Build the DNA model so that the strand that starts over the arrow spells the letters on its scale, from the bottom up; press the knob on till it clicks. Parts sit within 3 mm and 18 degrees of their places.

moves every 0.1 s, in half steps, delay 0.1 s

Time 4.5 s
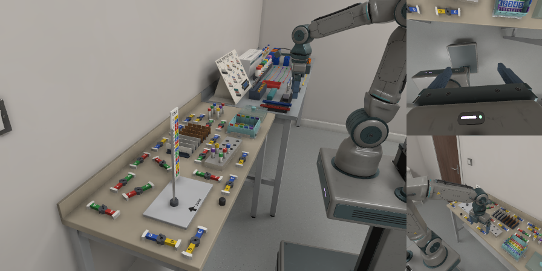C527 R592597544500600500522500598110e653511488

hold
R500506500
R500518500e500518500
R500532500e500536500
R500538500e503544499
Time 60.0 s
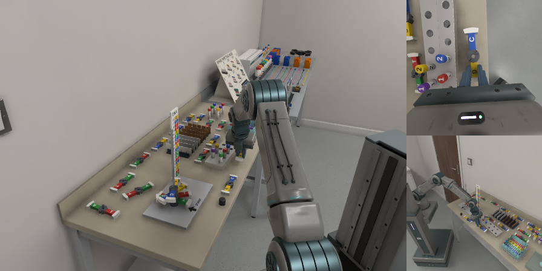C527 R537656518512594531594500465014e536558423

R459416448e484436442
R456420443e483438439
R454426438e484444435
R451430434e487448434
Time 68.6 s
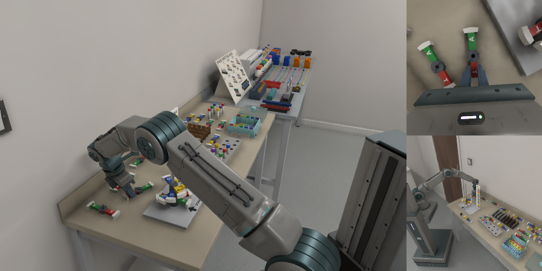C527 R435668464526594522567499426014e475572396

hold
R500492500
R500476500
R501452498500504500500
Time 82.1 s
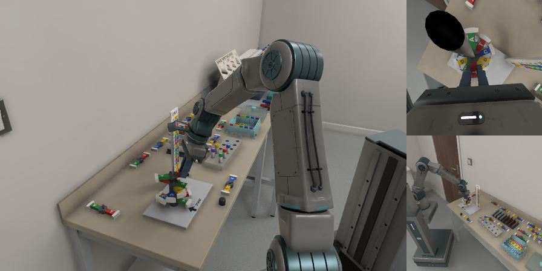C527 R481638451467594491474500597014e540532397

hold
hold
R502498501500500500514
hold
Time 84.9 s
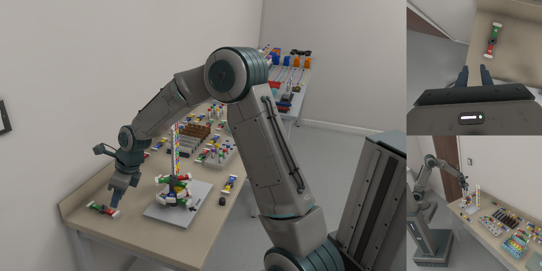C527 R432644425467594503511501599028e510534387

R456558565501540503500
R474552544500528500500
R488538523500516500500
R499520510
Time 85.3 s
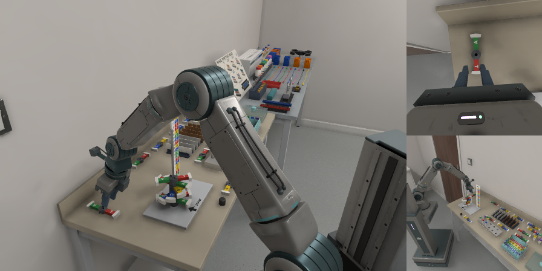C527 R422655438469594512538501592028e496544391

R501506504502502501500
R502500501
hold
R502502501
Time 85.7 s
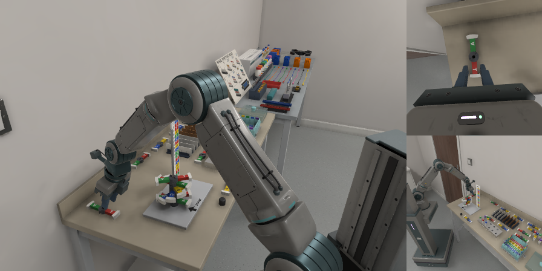C527 R422657439469594513541500591028e494546392

R500510500
R498522499
R498538499
R500546500
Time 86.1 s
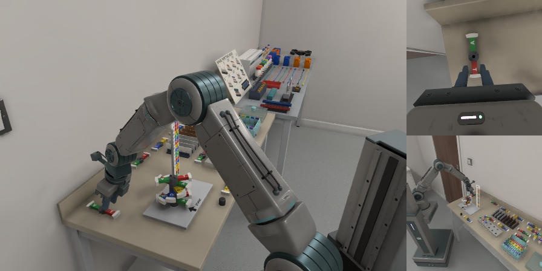C527 R422660439469594513541500591028e494547392

R501536498
R500520500500500500472
R500506500
hold
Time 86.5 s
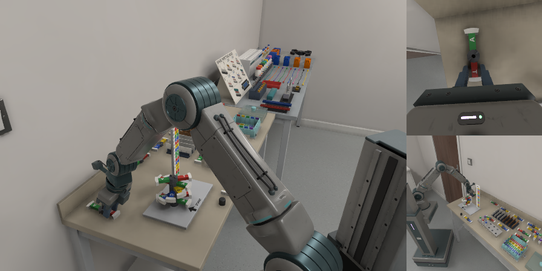C527 R422667439469594513541500591014e491551395

hold
R500500500
R500488500
R503470499
R510442497
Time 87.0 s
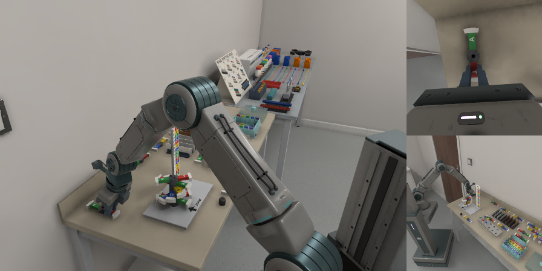C527 R422666439469594513541500591014e491550394

R521422494
R530408493
R536404493
R540404495e561448470
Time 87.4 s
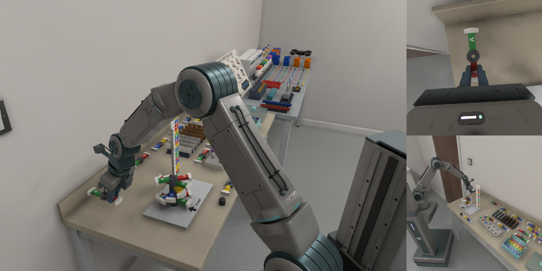C527 R426649438469594514541500591014e498541389

R542404495500498500500
R543404498500486500500
R546406497498470499500
R547408499498458499500
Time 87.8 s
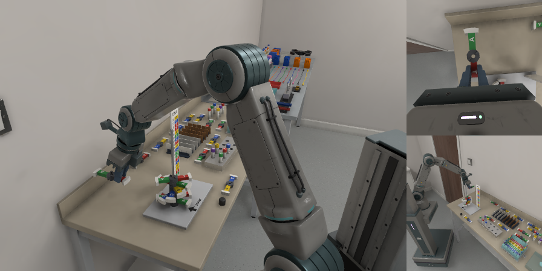C527 R435629437468594512534500594014e512531382

R549408500500450500500
R550412502500446500500
R553414506500446500500
R556420511500444500500
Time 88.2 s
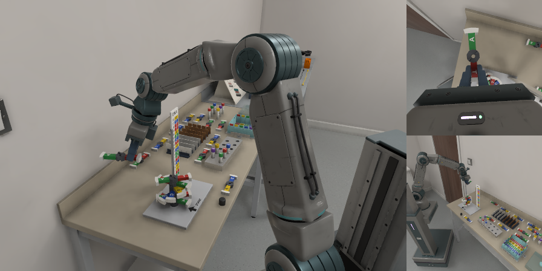C527 R446610437466594499499500600014e524526379

R557422513500444500500
R561428521498444499500
R565432527498446499500
R572442537500446500500
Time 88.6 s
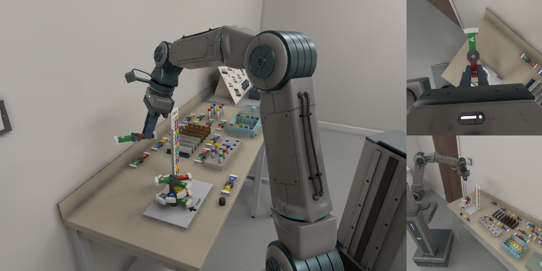C527 R458593440469594486459501591014e530525380

R575454547500446500500
R573480557500450500500
R566504561498458499500
R544518545500472500500
